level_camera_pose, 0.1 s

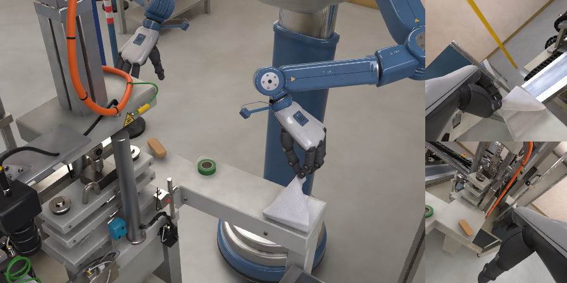R -239 891 1411, 0 100 0, -60 0 -80, 136, tips 21 -15 175, 30 148 177, 6 149 178, -18 150 173, -40 147 146. L 242 933 1023, 7 100 -1, -76 6 65, 0, tips 21 -62 175, 29 -79 178, 6 -75 177, -18 -72 173, -40 -75 155. Camera 1087, 0 63 78, 100 1 0
R440723603500600500440500420136t500500500i500500500m500500500r500500500l500500500 L561733506507600499424506565000t500500500i500500500m500500500r500500500l500500500

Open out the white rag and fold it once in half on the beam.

L560730506507600499427506569000t503473488i499519493m501508496r500499500
